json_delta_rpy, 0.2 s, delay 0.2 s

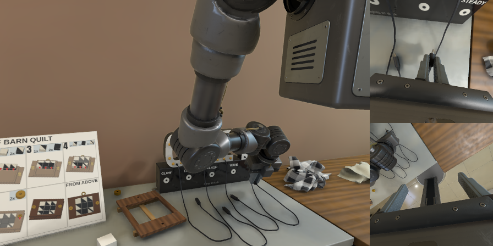R 370 -112 411, 0 0 -100, 0 -100 0, 110. L 532 90 63, 48 12 -87, 23 -97 0, 11. Camera -298 329 432, 98 3 -19, 4 -100 2

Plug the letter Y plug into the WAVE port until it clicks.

{"left": {"position": {"x": 25.2, "y": 13.6, "z": -1.3}, "rotation": {"roll": 0.1, "pitch": 0.0, "yaw": 1.6}, "grip": 0.00}}
